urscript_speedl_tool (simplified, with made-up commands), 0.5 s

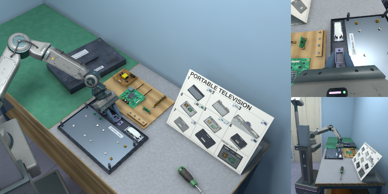R -151 1248 967, 48 76 -43, -67 0 -74, 29. Base. Camera 1286, -1 75 66, 100 1 0

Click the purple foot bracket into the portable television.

speedl(in_tool([0.000, 0.000, 0.000, 0.00, 0.00, 0.00]), a=5)
rq_move(154)
set_base([0.000, 0.000, 0.000])
